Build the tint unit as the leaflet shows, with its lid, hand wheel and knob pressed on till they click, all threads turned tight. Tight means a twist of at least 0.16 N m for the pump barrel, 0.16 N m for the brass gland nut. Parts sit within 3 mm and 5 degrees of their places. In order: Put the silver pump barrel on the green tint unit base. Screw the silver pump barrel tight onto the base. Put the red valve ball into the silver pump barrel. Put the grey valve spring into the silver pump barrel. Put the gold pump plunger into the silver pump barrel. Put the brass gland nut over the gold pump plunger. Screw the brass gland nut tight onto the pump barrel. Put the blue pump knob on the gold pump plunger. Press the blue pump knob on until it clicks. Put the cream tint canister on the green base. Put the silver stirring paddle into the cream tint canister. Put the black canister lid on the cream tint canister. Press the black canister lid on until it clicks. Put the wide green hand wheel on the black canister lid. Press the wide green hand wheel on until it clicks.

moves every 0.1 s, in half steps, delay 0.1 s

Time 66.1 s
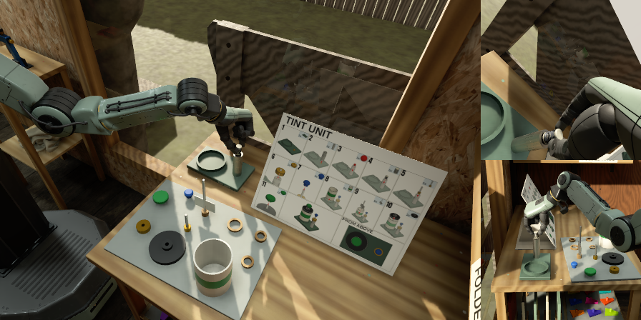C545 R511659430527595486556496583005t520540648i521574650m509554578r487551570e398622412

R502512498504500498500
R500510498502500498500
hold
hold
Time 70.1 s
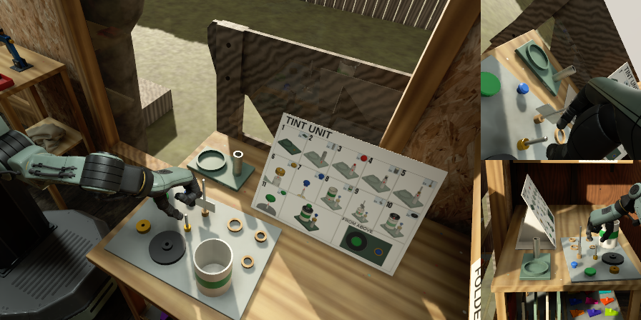C545 R477666376533594488556491582014t520533648i520580650m508552590r487548579e371639391

hold
R500518502t500503500i500497500
R500536502t500508498i501491498m500500499r500500499
R500538500t500501500i500499500m500501500r500500501
R500530500t500503499i500497499r500500501
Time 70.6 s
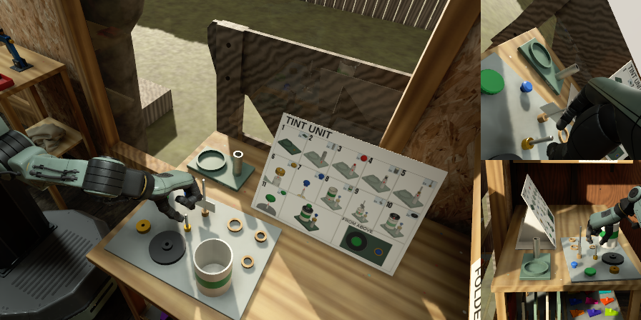C545 R477671376532594488556491582009t520536648i521576650m508552590r487548579e371640392

R500518500t501513496i502487496m500500497r500500498
Rt500499500i500500501m499500500r499500500
Rt501506499i501494499m500500498r500500498
Rt500504500m500500496r500500496
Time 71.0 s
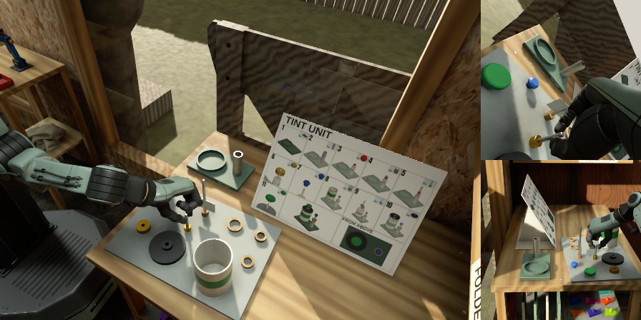C545 R477675376533594488556491582000t520544646i522568647m508553588r487549578e370641392

Rt499495502i499503501m500500501r500500501
Rt499494502i499505502
Rt500501500i500499500m500500501r500500501
Rt501505499i501495499m500500496r500500496
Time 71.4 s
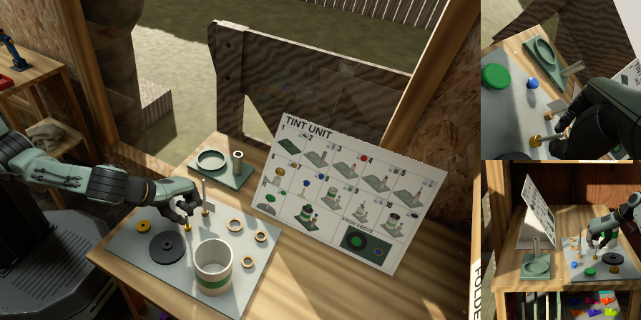C545 R477675376533594487556491582002t519541648i521571649m508552587r486548578e370641392

Rt500500501i500501501m500500501r500500501
Rt500501501i500500501
Rt500502501i500498501
Rt500505500i500495500
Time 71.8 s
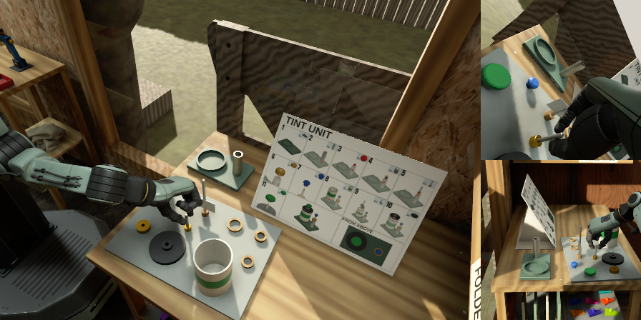C545 R477675376533594487556491582001t520541648i522570650m508552588r486548578e370641392

Rt499505500i500495500
Rt500502499i500498499
Rt501505498i501494498m500500498r500500498
Rt501506497i501493497m500500496r500500496
